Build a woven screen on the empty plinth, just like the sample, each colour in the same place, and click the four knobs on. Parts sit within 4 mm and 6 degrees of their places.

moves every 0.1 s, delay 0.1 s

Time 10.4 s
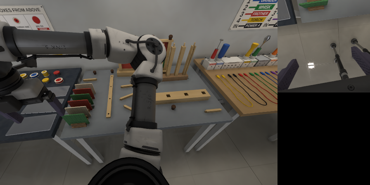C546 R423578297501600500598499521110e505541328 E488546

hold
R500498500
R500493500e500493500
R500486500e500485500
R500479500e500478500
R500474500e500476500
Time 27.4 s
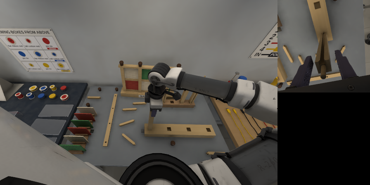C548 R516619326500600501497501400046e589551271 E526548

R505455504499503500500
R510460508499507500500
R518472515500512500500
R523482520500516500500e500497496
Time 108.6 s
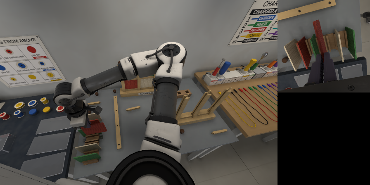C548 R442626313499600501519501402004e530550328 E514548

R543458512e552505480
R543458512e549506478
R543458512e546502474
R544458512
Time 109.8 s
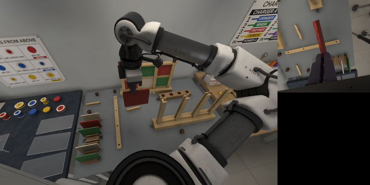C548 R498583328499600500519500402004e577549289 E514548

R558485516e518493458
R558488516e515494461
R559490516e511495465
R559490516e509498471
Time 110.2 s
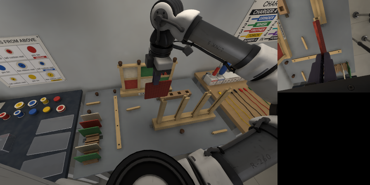C548 R521578334500600500519500402004e583547273 E514548

R554495514e507500476
R546502513e504495479
R533510509e503497485
R518516505e504505491
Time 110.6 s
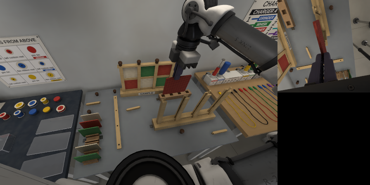C548 R540578339500600500519500402004e585546265 E514548

R507516502
hold
R500502501
hold
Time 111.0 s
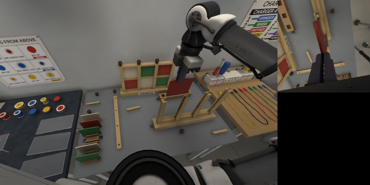C548 R542582340500600500519500402004e586548264 E514548

hold
R502509501
R505517501
R504523501
R502523500
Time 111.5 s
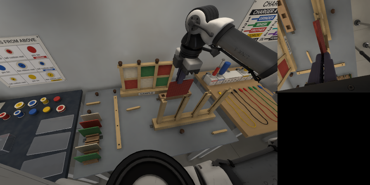C548 R543586340500600500519500402004e587551264 E514548

R500525500
R500527500
R500532500
R500537500
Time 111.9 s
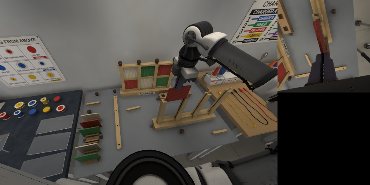C548 R543597340500600500519500402004e589556263 E514548

R500543500499499500500
R500546500
R500548500
R500548500
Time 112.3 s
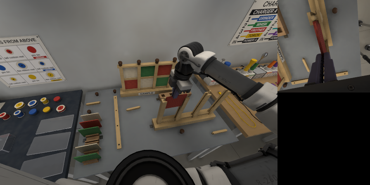C548 R543614340500600499520499402004e591565263 E514548

R500548500
R500547500
R500545500
R500541500499500500500
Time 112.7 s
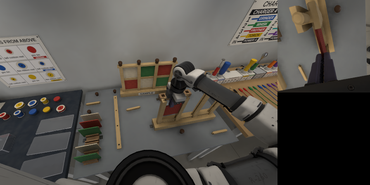C548 R543633340500600499520499402004e592574264 E514548

R500532500
R500522500
R500511500
hold
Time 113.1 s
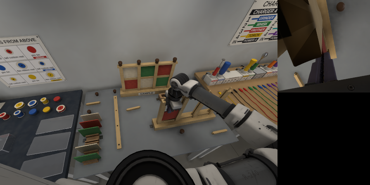C548 R543645340500600498520498402004e591578265 E514548

hold
R500501500500500500524
hold
hold
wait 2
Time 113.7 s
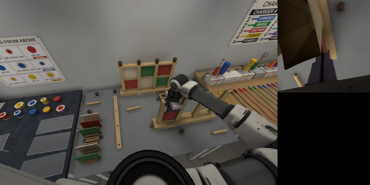C548 R543645340500600498520498402008e591578265 E514548

hold
hold
hold
R500498500
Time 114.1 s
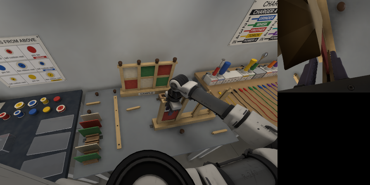C548 R543646340500600498520498402028e591578265 E514548

R500490500
R500478500
R500463500
R500451500
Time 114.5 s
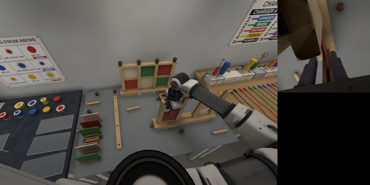C548 R543640340500600498520498402028e591574264 E514548

R500444500
R500441500
R500441500
R499444500500500500500
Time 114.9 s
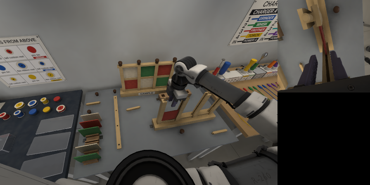C548 R543617340500600498520498402028e590562264 E514548

R494454500
R486467500
R471485501
R457499501
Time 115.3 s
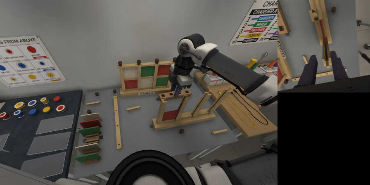C548 R539601340500600499520499402028e588555266 E514548

R446508501
R442510501
R441511501501500501500
R441511502
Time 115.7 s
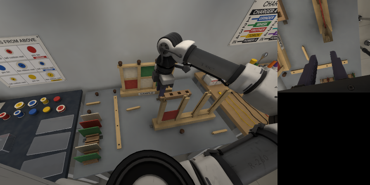C548 R518603340500600498520498402028e583552281 E514548

R441512501
R441513501
R442515501
R443517501
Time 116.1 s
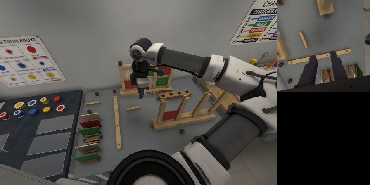C548 R495608341500600499520499402028e572550298 E514548

R443519501
R443521501
R444522501
R446524500
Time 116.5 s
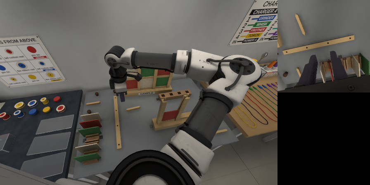C548 R472616341500600499520499402028e556551315 E514548

R446526500
R447528500
R447529501
R448529501
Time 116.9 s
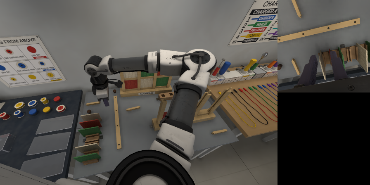C548 R451627342500600499520499402028e537556327 E514548

R448529501
R449529501
R450529501
R454527501
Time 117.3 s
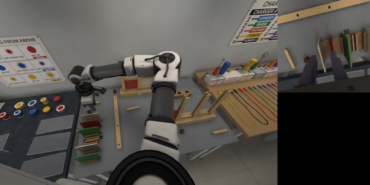C548 R430638342500600500520500402028e516563335 E514548

R464521501
R476514501
R488507500
hold
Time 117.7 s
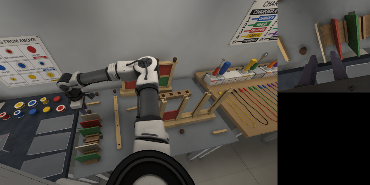C548 R417646342500600500520500402028e505568336 E514548

R499500500
hold
hold
R500507502
R500515503
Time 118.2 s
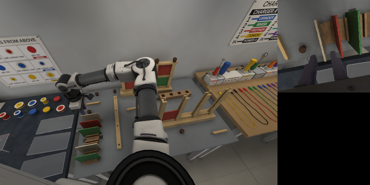C548 R417646342499600500520500402028e505568337 E514548

R501523503500501499500
R501526502
R500523501
R500517500
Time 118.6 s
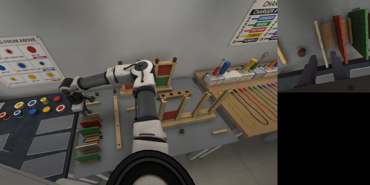C548 R417655343500600500519500402028e504573337 E514548

R500508500
hold
hold
R500500500500500500472
hold
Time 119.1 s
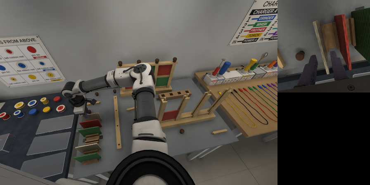C548 R417659343500600500519500402028e503574337 E514548

hold
hold
hold
hold
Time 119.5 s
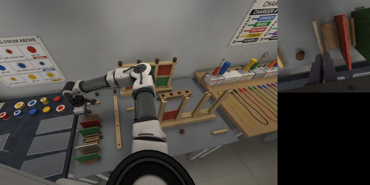C548 R417659343500600500519500402004e503574337 E514548

R500499500
R500491500
R500481500
R503469501
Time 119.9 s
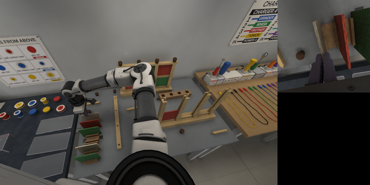C548 R417655343500600500519500402004e504572337 E514548

R509462502e516482498
R523464505
R536469508
R547474511500500500500
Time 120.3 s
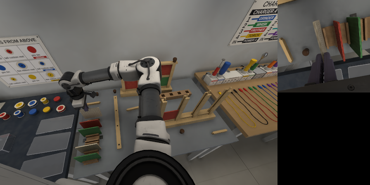C548 R425642345500600500519500402004e513565336 E514548

R551475511
R553476511
R553476511
R553476511
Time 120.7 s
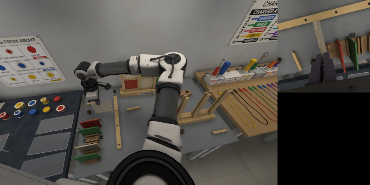C548 R445632349500600501519501402004e533559330 E514548

R553476511
R553476511
R553476510
R553476508
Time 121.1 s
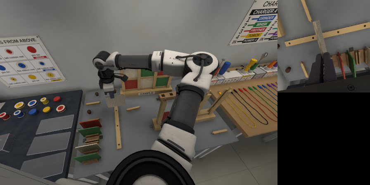C548 R466622353500600500519500402004e551554320 E514548

R554476507
R554476505
R554476504
R554476502
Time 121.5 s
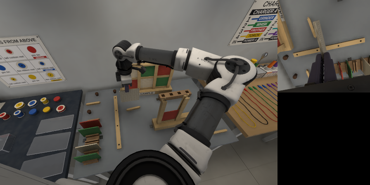C548 R488612355500600500519500402004e565551307 E514548

R554476501
R554476499
R554477498
R554477496
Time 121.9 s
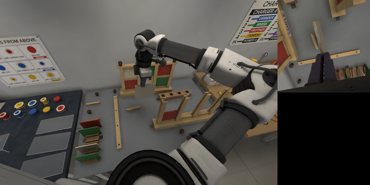C548 R509603355500600500519500402004e575549292 E514548

R554477495
R554476494
R554476493
R554477491
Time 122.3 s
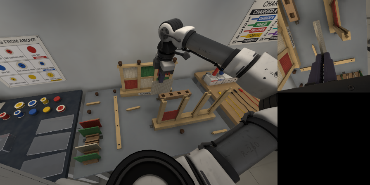C548 R531593353500600500519500402004e582548279 E514548

R554477490
R553477491
R553477491
R553477491
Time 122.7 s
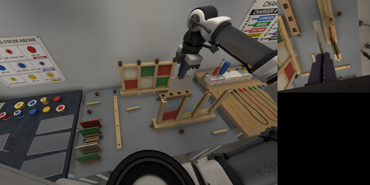C548 R552584349499600500519500402004e585547267 E514548

R551479491
R543487492
R534497494
R521509497
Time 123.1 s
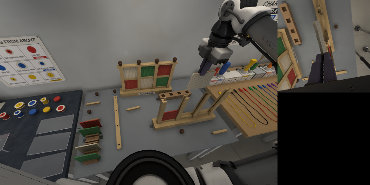C548 R570578346499600500519500402004e587548261 E514548

R511515499
R503512500
R500505500
hold
